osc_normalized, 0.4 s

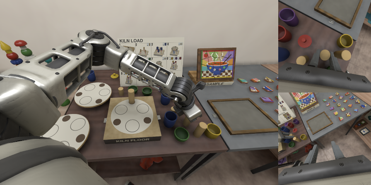R 371 -367 292, 61 19 -77, 30 -95 0, 44. L 477 7 68, 38 -32 -87, -64 -77 0, 30. Base. Head 32 43. Camera 111 44 472, 63 39 -68, 53 -85 0

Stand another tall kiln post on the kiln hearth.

[0.000, 0.000, 0.000, 0.000, 0.000, 0.000, 0.20, -0.027, 0.037, 0.243, 0.001, 0.001, -0.021, 0.60, 0.000, 0.000, 0.000, 0.000, 0.000]
